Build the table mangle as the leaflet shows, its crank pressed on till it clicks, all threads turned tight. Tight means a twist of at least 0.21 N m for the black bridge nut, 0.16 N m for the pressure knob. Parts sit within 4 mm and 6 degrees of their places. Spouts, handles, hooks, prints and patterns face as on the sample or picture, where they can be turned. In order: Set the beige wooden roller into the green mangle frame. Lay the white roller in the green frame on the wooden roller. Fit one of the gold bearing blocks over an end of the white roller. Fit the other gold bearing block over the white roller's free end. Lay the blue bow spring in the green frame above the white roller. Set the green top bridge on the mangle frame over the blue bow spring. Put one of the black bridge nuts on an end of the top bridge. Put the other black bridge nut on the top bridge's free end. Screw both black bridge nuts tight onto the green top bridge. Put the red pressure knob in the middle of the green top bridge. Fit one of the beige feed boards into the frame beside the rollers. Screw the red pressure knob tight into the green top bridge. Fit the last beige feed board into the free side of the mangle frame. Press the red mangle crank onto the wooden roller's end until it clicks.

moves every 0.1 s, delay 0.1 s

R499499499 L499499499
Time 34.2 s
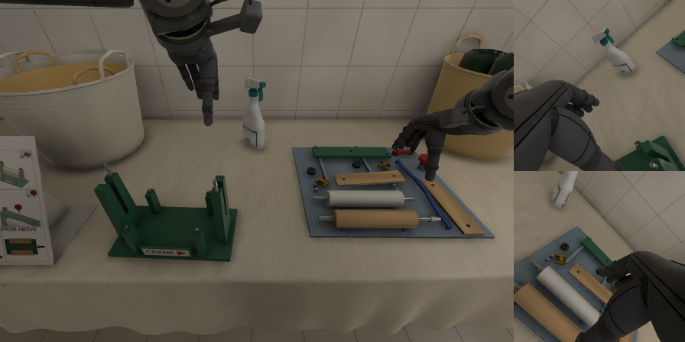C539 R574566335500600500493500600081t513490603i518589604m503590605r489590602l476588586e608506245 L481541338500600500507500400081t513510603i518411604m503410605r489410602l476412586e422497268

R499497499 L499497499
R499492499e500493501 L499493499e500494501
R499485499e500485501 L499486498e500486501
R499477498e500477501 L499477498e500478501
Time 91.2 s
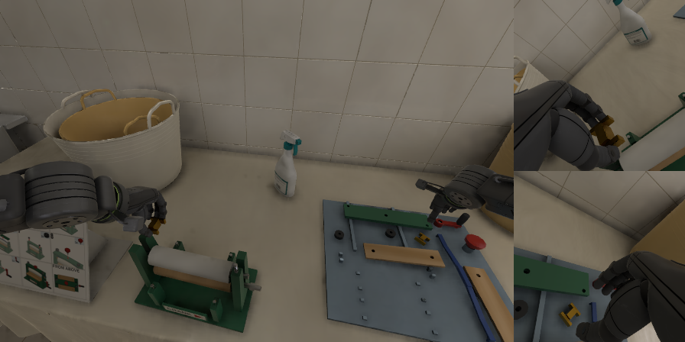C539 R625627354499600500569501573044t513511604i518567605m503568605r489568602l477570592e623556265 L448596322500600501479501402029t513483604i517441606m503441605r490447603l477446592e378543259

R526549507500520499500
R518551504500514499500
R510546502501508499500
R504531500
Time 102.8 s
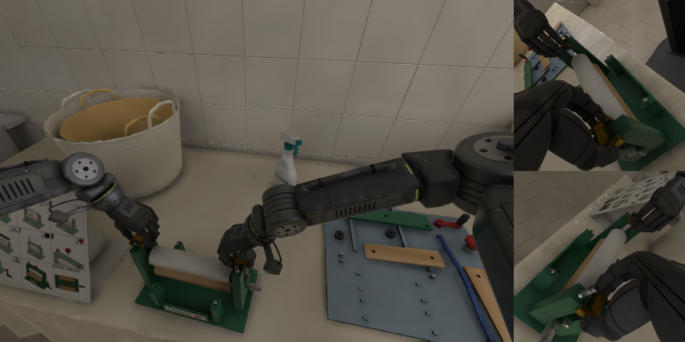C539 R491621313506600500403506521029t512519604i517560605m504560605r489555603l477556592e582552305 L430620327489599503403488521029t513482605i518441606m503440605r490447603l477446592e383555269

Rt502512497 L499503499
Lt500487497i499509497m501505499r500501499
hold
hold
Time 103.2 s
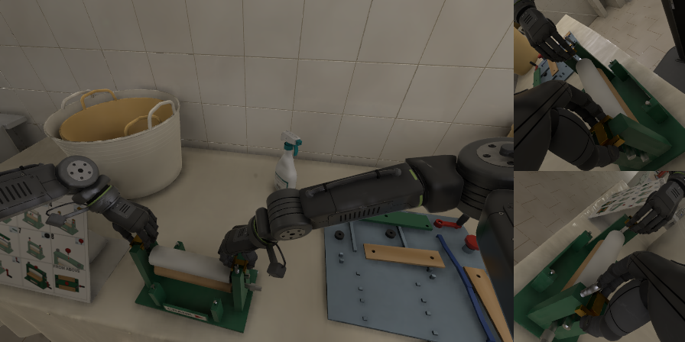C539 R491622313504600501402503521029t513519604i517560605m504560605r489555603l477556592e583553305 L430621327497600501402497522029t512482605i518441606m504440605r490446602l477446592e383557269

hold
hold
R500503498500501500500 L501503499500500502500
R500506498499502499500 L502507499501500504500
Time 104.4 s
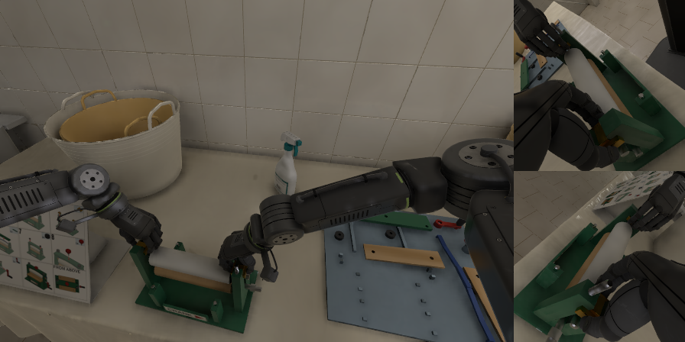C539 R490626313509600499403509524029t512518604i517560605m504560605r489555603l477556592e579555306 L430627327488599503403487522029t512483604i517441605m504441605r490447602l477446592e384558270

hold
Rt502510498i500495499m500496499 Lt501490498i500506499m500503499r500500501
Rt501503500i500498500m500499500 Lt500497500i500502500m500501500r500500501
Rt500499500i500501500m500501500r500501500l500501500 Lt500501500i500499500m500499500r500499500l500499500
R501500499t500499500i500501500m500501500r500502500l500502500 Lt500501500m500499500r500499499l500498500
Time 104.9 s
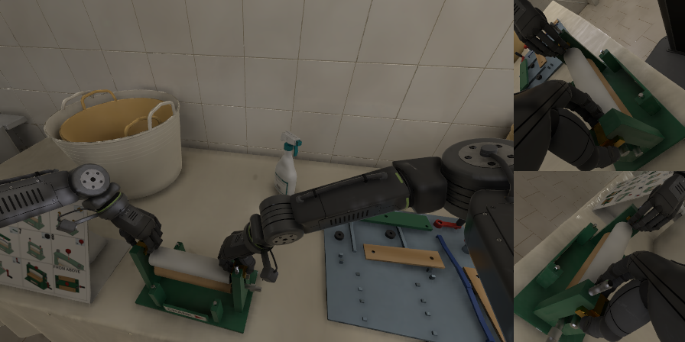C539 R490626313509600499403509524030t512518604i517560605m504561605r489555603l477556592e579555306 L430627327487599503403487522030t512483604i517441605m504441605r490447603l477446592e384558270

Rt500498500i500502500m500502500r500503500l500503500 Lt500502500i500498500m500498500r500498499l500497500
Rt500498500i500503500m500502500r500503500l500503500 Lt500502500i500497500m500497500r500497500l500497500
Rt500496500i500504500m500504500r500504500l500504500 Lt500503500i500495500m500494500r500493500l500494500
Rt500497500i500504500 Lt500502500i500494500m500494500r500490500l500489500
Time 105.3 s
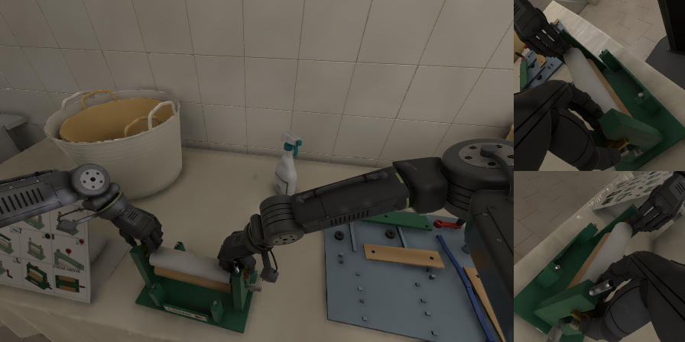C539 R490627313509600499403509524034t512516604i517562605m504563605r489558603l477559592e579555306 L430627327487599503403487522034t512486605i517439605m504439605r490445602l478443592e384558270

Ri500504500m500504500 Li500494501m500494501r500491500
Ri499503500 Li500494501m499495501
R500498499m501503500 L501498499i500495500
R500489499m501500500 L501490499t501499500l499500500
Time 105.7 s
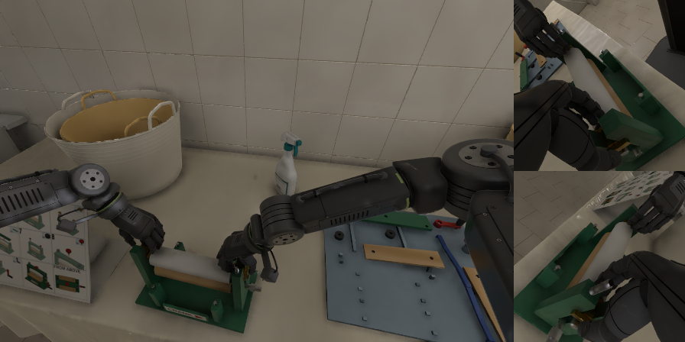C539 R490627313509600499403509524041t512513604i518567605m504566605r489561603l477562592e579555306 L430627327487599503403487522041t512488605i517435606m504434605r490435602l478433592e384558270

R500478499i500499500m500499500 L501479499m500499500
R501465499r500503500l500504500 L501465499i500501500m500502500e499485497
R501457498t501500500i501498500m499499500r500506500l500506500 L501456499i500503500e499482497
R501455498 L501454499m500502500e499481496
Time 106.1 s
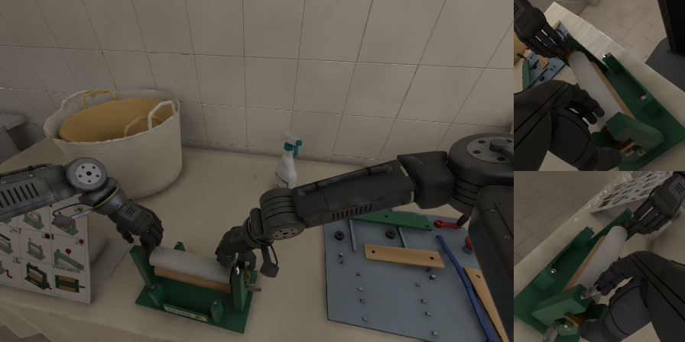C539 R490621313509600499403509524041t512513604i517567605m504566605r489561603l477563592e580551306 L430621327487599503403487522043t513487605i517431605m503432605r490434602l477433592e384555269

R501460498 L501459499
R501473498 L501473499
R501486499 L501486499
hold
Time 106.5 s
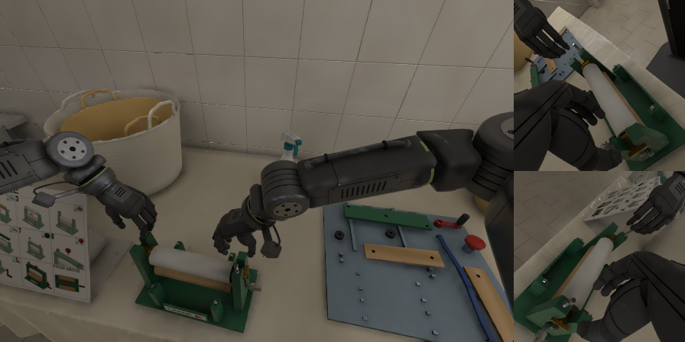C539 R490607313509600499403509524040t513513605i518565605m504566605r489567603l477568592e582544304 L430607328487599503403487521040t513487605i517434605m503434606r490434602l477433592e383550268

hold
Rr500499500
hold
hold
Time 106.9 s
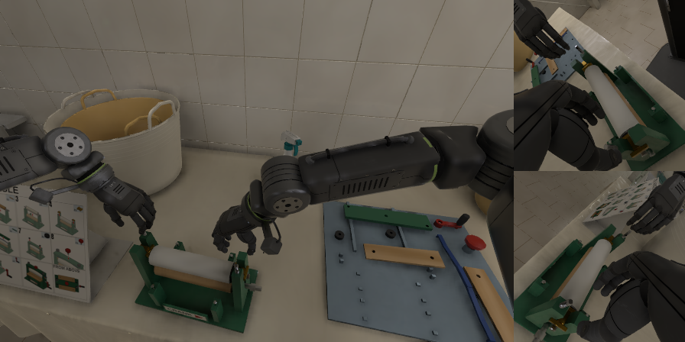C539 R490606313509600499403509524040t513513604i518565605m504566605r489567603l477568592e582543304 L430606327487599503403487522040t513487605i517434605m503434606r490434602l477433592e383549268

hold
L501500499
hold
hold
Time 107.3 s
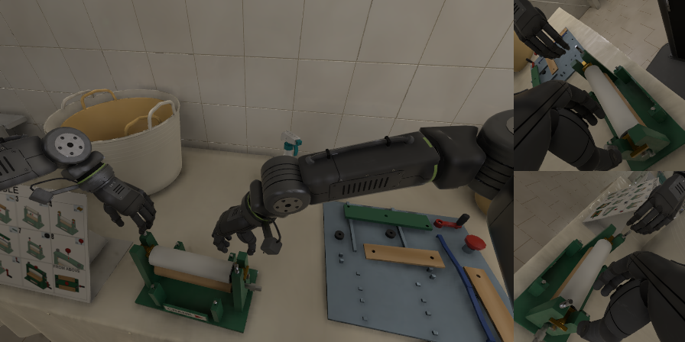C539 R490606313509600499403509524040t513513604i518565605m504566605r489566603l477568592e582543304 L430606327487599503403487522040t513487605i517434605m503434606r490434602l477433592e383549268

hold
hold
hold
R507501497501500505500
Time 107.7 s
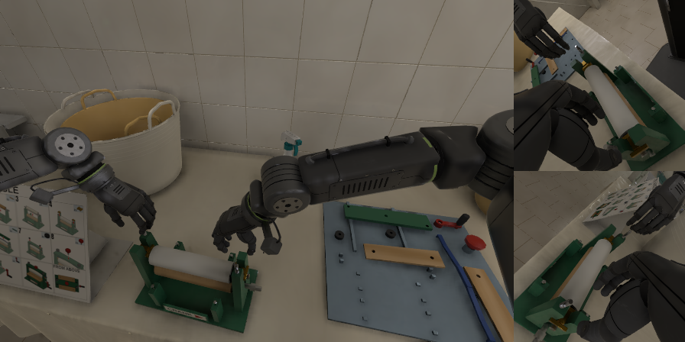C539 R490606313509600499403509524040t513513604i518565605m504566605r489566603l477568592e582543304 L430606327487599503403487522040t513487605i517434605m503434606r490434602l477433592e383549268

R514504496502500511500
R522506493504500517500e542519481
R527508491504499520500
R529508490505499522500
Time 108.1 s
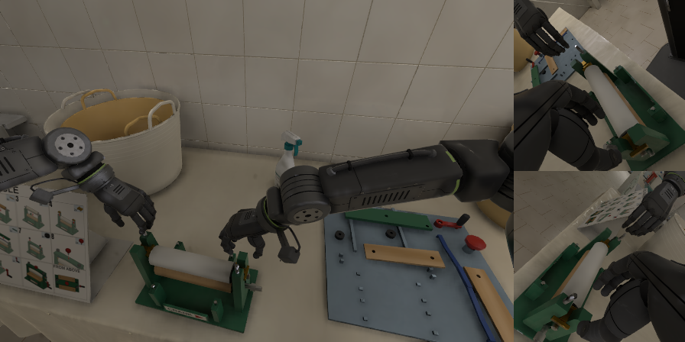C539 R494608312497600502403496524040t513513604i518565605m504566605r489566603l477568592e589546301 L430607327487599503403487522040t513487605i517434605m503434606r490434602l477433592e383549268

R529510490505499522500
R528511490505499522500
R526514491504499521500
R521519493503500517500
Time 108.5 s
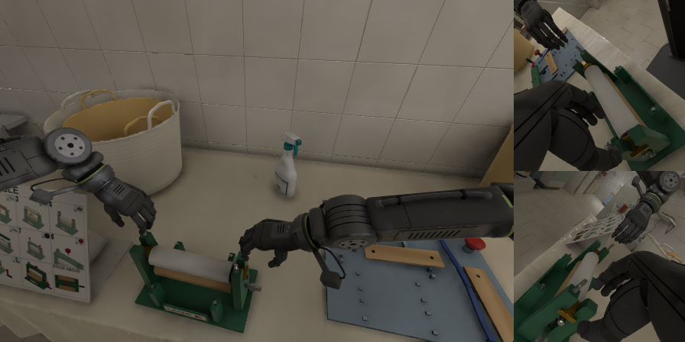C539 R503611309472596507407471522040t513513604i518565605m504566605r489566603l477568592e606556290 L430607327487599503403487522040t513487605i517434605m503434606r490434602l477433592e383549268

R515526494502500513500
R508530496502500508500
R503533497 L500500499
R500533499
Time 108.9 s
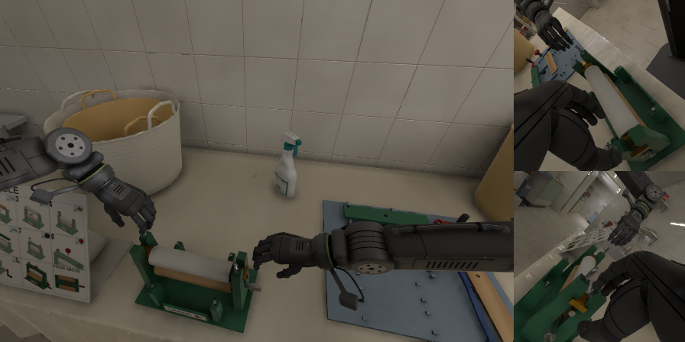C539 R507619308458590510412457520040t513513604i518565605m504566605r489566603l477568592e613564281 L430606328487599503403487522040t513487605i517434605m503434606r490434602l477433592e383550268

R498533499
R498532499
R498532499
R497527499
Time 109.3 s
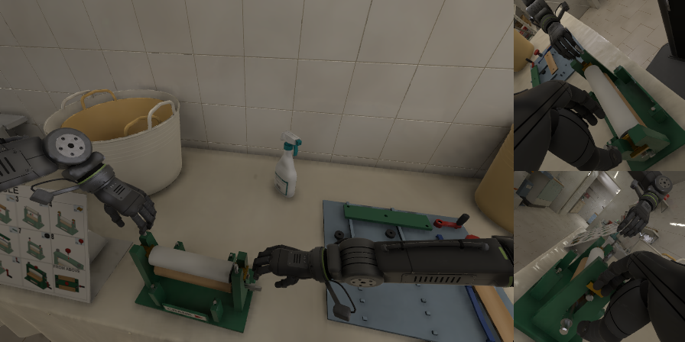C539 R506630308457590510412456520040t513513604i518565605m504566605r489566603l477568592e612572281 L430607327487599503403487522040t513487605i517434605m503434606r490434602l477433592e383550268

R495522500
R493513501
R492506501
R493502501
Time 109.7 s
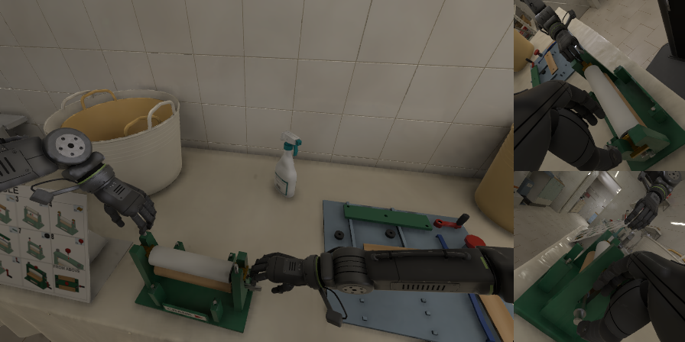C539 R505637308457590510412456520040t513513604i518565605m504566605r489566603l477568592e610578281 L430607327487599503403487522040t513487605i517434605m503434606r490434602l477433592e383550268

R495500500
R496500500
R495500500
hold
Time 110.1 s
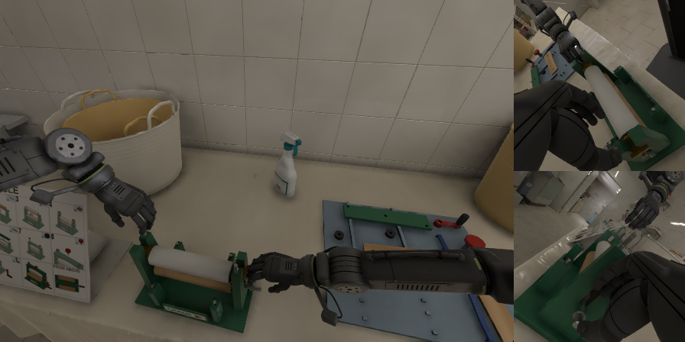C539 R503637309457590510412456520039t513513604i518565605m504564605r489566603l477568592e608580282 L430607327487599503403487522040t513487605i517434605m503434606r490434602l477433592e383550268

Rm499503501
R498500499500500500500m499505501
hold
Rm500506501
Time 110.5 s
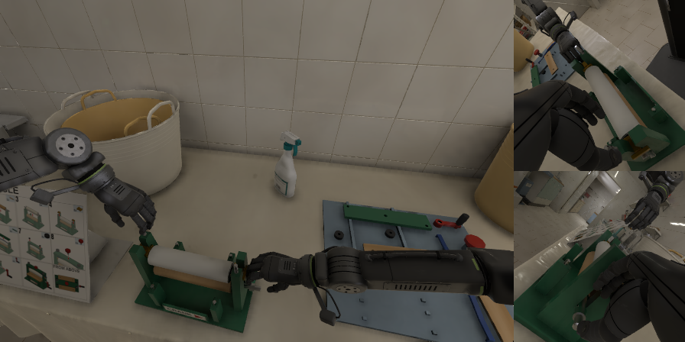C539 R502637309457590510413456520038t513513604i518565605m503562605r489566603l477568592e608581282 L430607328487599503403487522040t513487605i517434605m503434606r490434602l477433592e383550268

Rm500507501
Rm500508501
hold
Rm500509501
R502495498
R510487496m500509501
R514472495m500508501
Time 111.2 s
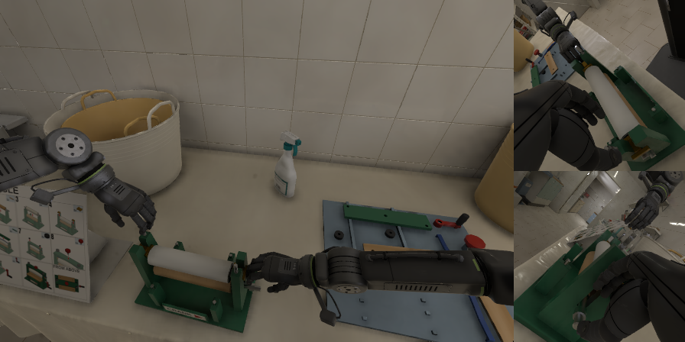C539 R503637309457590510413456521039t513513604i518565605m503564605r489566603l477568592e608580282 L430607328487599503403487522040t513487605i517434605m503434606r490434602l477433592e382550268

R511456495
R503444497499499498500m500497500
R495439499498499494500m500494499
R487447502497500489500
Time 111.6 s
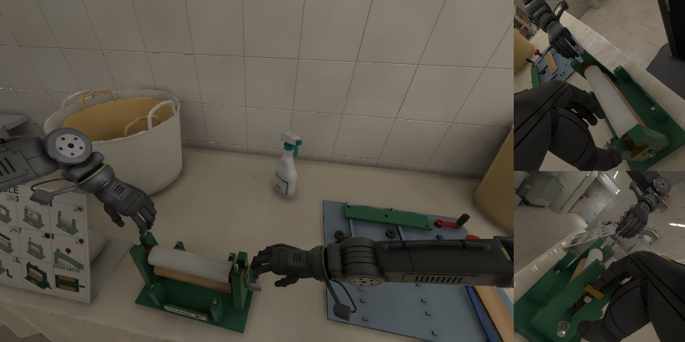C539 R506625308457590510412456520043t513513604i518565605m503571606r489566603l477568592e612570281 L430607327487599503403487522040t513487605i517434605m503434606r490434602l477433592e383550268

R480462504496500484500e476465530
R475477506496501480500m500499500e465470537
R473485507496501478500e456469540
R473489507496501478500e449469538
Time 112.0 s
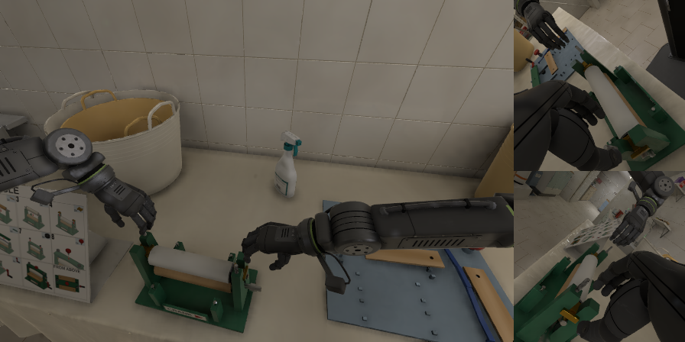C539 R501611309472596506407472522040t513513604i518565605m503566605r489566603l477568592e606558289 L430607328487599503403487522040t513487605i517434605m503434606r490434602l477433592e383550268

R473489507496501478500
R475490506496500479500
R479492505497500482500
R484494503498500487500
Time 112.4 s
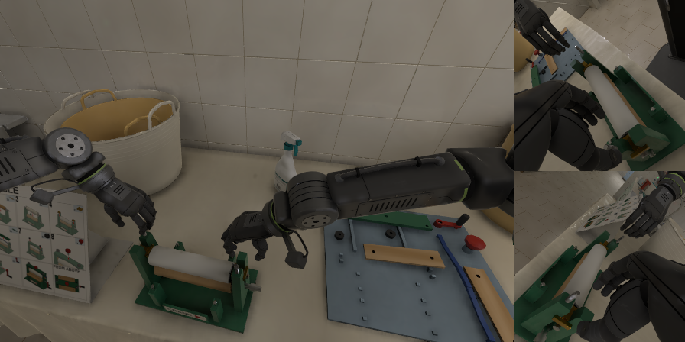C539 R493608312497600501403497524040t513513604i518565605m503566605r489566603l477568592e590547301 L430607327487599503403487522040t513487605i517434605m503434606r490434602l477433592e383549268

hold
hold
R501499499500500499500
hold
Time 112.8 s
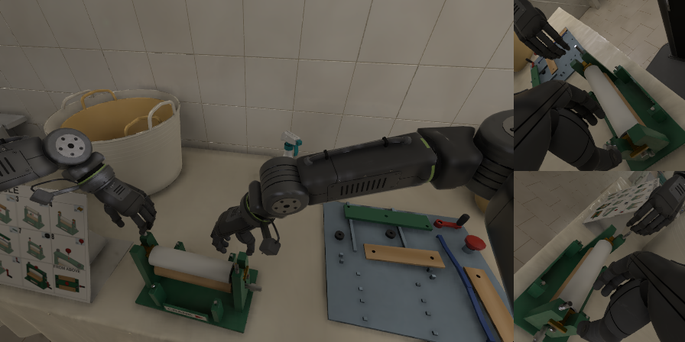C539 R490607313509600499403509523040t513513604i518565605m503566605r489566603l477568592e581543304 L431607327487599503403487522040t513487605i517434605m503434606r490434602l477433592e383549268

R501499499
hold
R503499500 L501499499500499500500
R514498503500502500500 L504497498500495499500
R529497507500504501500 L508495497500490499500
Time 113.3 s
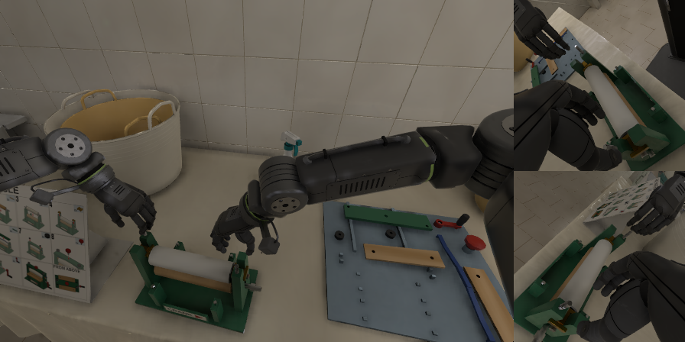C539 R490606313510600499403510523040t513513604i518565605m503566605r489566603l477568592e581543304 L430607327487599503403487521040t513487605i517434605m503434606r490434602l477433592e383550268

R545496512500506501500 L512493495500484499500
R556495515500507501500e549502472 L514492495500481498500
R561494517500508500500 L516492494501479498500
R562493517500508500500 L515492495501478498500
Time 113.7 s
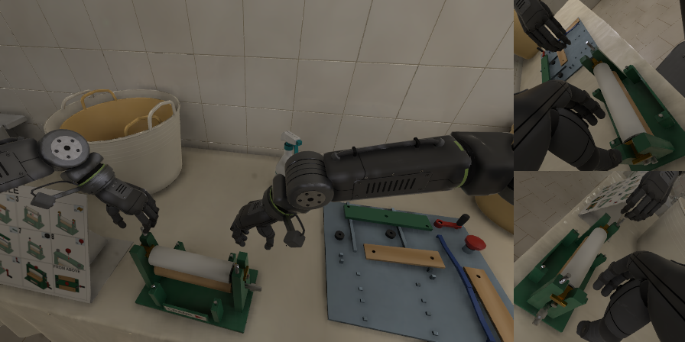C539 R502605316508600498405508529040t513513604i518565605m503566605r489566603l477568592e593544298 L433605326488599501401488507040t513487605i517434605m503434606r490434602l477433592e382549265

R563493518500508500500 L515492494501477498500
R563494517500508500500 L515491495501477498500
R563494518500508500500 L515491494501477497500e496493490
R563494517500508500500 L515491494500478497500
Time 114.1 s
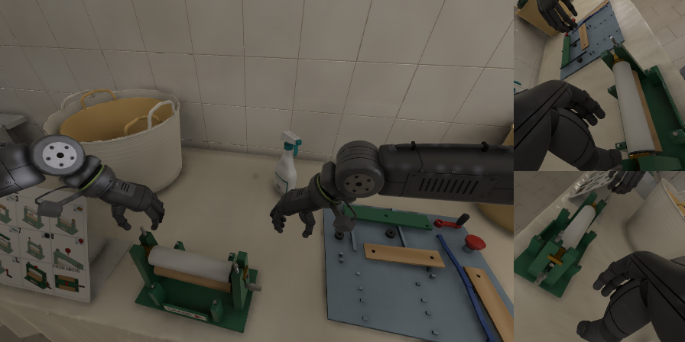C539 R522603323507600498408508537040t513513604i518565605m503566605r489566603l477568592e608546286 L438602325490600499402490481040t513487605i517434605m503434606r490434602l477433592e379548262

R563494518500508500500 L515491494500478497500
R563494518500508499500e523506466 L515492494500478498500
R563494518500509499500 L514492494501478498500
R562493518500509500500 L514492495501478498500
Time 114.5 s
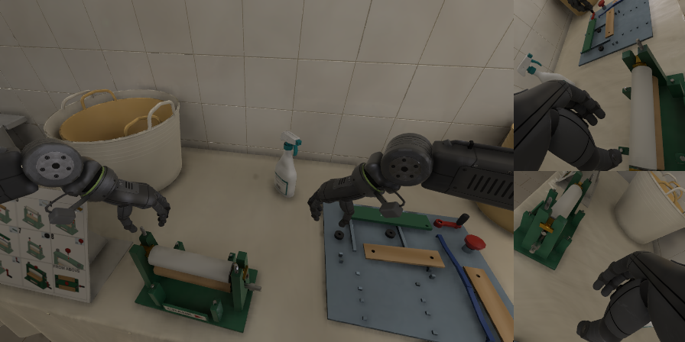C539 R545601330507600497412507547040t513513604i518565605m503566605r489566603l477568592e620550271 L444599323494600497412493454040t513487605i517434605m503434606r490434602l477433592e378545258

R562493518500508500500 L512493495501480498500
R562494518500508500500 L510493496501484498500
R562494518501508500500 L506496497500490499500
R560494517501508499500 L503497498500495499500
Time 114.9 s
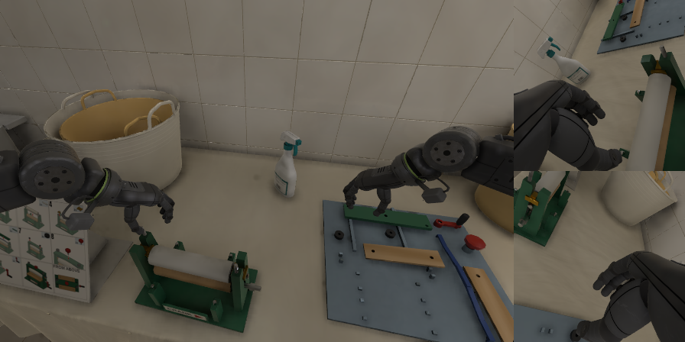C539 R563599335506600496416507554040t513513604i518565605m503566605r489566603l477568592e623552265 L447597322496600497422495437040t513487605i517434605m503434606r490434602l477433592e378544258

R554494515501507499500
R544495512500506499500
R528497507
hold
